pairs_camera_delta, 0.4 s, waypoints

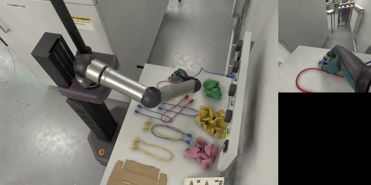R 212 -96 1501, -56 22 80, 30 -84 45, 0, tips 14 35 124, 18 56 126, 6 44 69, -10 40 62, -21 40 56. Base. Camera 1276, -14 -50 -85

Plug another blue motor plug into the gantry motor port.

position x=-3 y=-12 z=-21 rotation rx=+0.1 ry=+0.3 rz=+0.5 thumb thumb_x=+3 thumb_y=+23 thumb_z=-9 index index_x=+3 index_y=-23 index_z=-10 middle middle_x=+0 middle_y=+0 middle_z=-4 ring ring_x=+0 ring_y=+0 ring_z=-4 little little_x=+0 little_y=+1 little_z=-3 | base forward=+0 left=+0 turn_left=+0.0
